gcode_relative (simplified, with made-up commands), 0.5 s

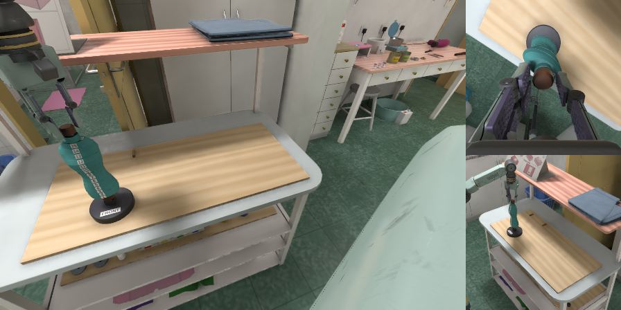R 749 -54 306, 0 0 -100, 24 -97 0, 34. Base. Head -43 40. Camera 218 -58 544, 56 -52 -64, -68 -73 0

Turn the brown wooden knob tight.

G91 G1 X0.6 Y-0.1 Z-0.1 A0.2 B0.0 C59.9 S34.3
